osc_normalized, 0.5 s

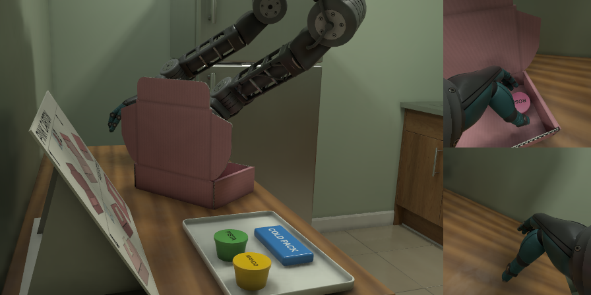R 202 -334 96, 21 15 -97, 97 -17 18, 96, tips 15 -12 123, 21 106 124, 4 106 125, -13 107 122. L 145 -76 62, 23 -37 -90, -84 -54 1, 75, tips 15 -2 124, 21 -92 126, 4 -92 125, -12 -92 122. Base. Camera 457 1029 365, -36 -90 -23, -93 37 2

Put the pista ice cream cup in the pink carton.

[0.000, 0.000, 0.000, 0.000, 0.000, 0.000, -1.00, 0.000, 0.000, 0.000, 0.000, 0.000, 0.000, 0.000, 0.000, 0.000, 0.000, 0.000, 0.000, -0.373, 0.443, 0.196, 0.012, 0.001, -0.097, -0.56, 0.000, 0.000, 0.000, 0.000, 0.000, 0.000, 0.000, 0.000, 0.000, 0.000, 0.000, 0.000, 0.000, 0.000, 0.000]
